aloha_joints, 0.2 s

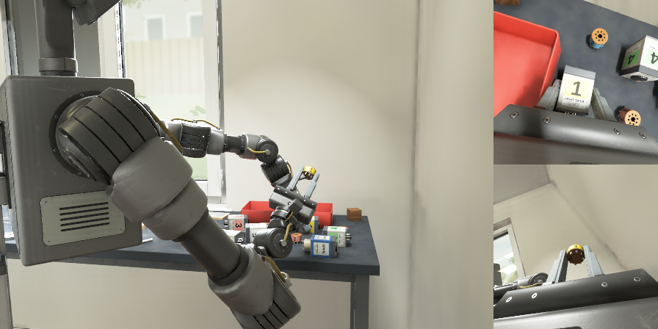R joints 38 5 -71 80 63 14 -126, 628 -7 225, 69 19 70, 58 -73 -37, 31. L joints 84 10 -101 29 -50 17 -106, 787 181 25, 37 -33 -87, -67 -74 0, 55. Torso joints 614. Camera -74 -824 390, 53 84 -13, 84 -54 -2
[1.466, 0.183, -1.766, 0.512, -0.868, 0.305, -1.842, 0.50, 0.656, 0.080, -1.244, 1.394, 1.097, 0.236, -2.192, 0.28, 0.614]

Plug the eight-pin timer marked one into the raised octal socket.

[1.465, 0.175, -1.773, 0.498, -0.865, 0.313, -1.844, 0.50, 0.657, 0.081, -1.244, 1.394, 1.097, 0.236, -2.192, 0.00, 0.614]
